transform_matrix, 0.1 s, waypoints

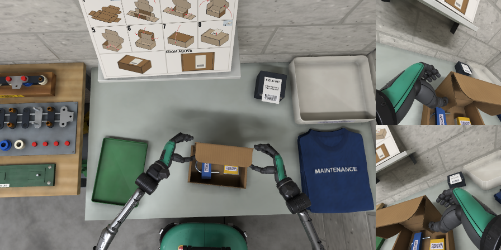R 592 -137 179, 32 81 -49, 93 -37 1, 57, tips 15 10 125, 21 82 125, 4 82 125, -12 82 122, -28 85 109. L 617 104 177, 19 -85 -49, -98 -22 0, 58, tips 15 -9 124, 21 -82 125, 3 -82 125, -13 -83 121, -28 -85 109. Base. Camera 494 112 1211, 20 1 -98, 3 -100 0
right matrix: 0.173 0.930 0.325 0.592 0.461 -0.368 0.808 -0.137 0.870 0.010 -0.492 0.179; gripper: 0.057; thumb: 0.015 0.010 0.125; index: 0.021 0.082 0.125; middle: 0.004 0.082 0.125; ring: -0.012 0.082 0.122; little: -0.028 0.085 0.109
left matrix: 0.109 -0.976 0.186 0.617 -0.482 -0.216 -0.849 0.104 0.869 0.003 -0.494 0.177; gripper: 0.058; thumb: 0.015 -0.009 0.124; index: 0.021 -0.082 0.125; middle: 0.003 -0.082 0.125; ring: -0.013 -0.083 0.121; little: -0.028 -0.085 0.109
base: 0.000 0.000 0.000

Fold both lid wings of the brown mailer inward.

right matrix: 0.100 0.978 0.184 0.594 0.499 -0.209 0.841 -0.131 0.861 0.008 -0.509 0.179; gripper: 0.058; thumb: 0.015 0.009 0.125; little: -0.027 0.084 0.109
left matrix: 0.023 -0.999 0.036 0.618 -0.509 -0.043 -0.860 0.098 0.861 0.002 -0.509 0.177; gripper: 0.059; thumb: 0.016 -0.009 0.125; middle: 0.004 -0.082 0.125
base: 0.000 0.000 -0.001
